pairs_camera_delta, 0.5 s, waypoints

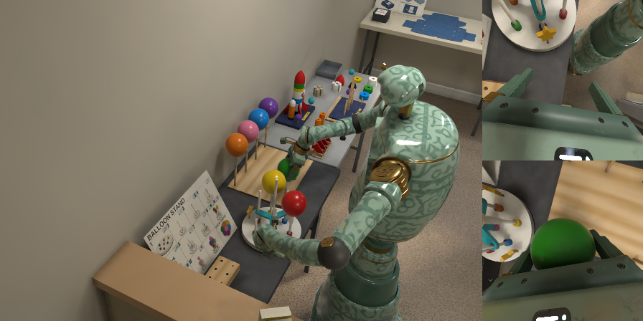R 202 46 2113, -40 73 56, -5 -63 78, 98. L 127 340 1755, 21 42 88, 87 33 -36, 110. Base. Camera 1497, 4 -78 -62

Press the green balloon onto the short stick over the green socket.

R: position x=+1 y=-14 z=-12 grip=-12 | L: position x=+0 y=+0 z=+0 | base forward=+0 left=+0 turn_left=+0.0
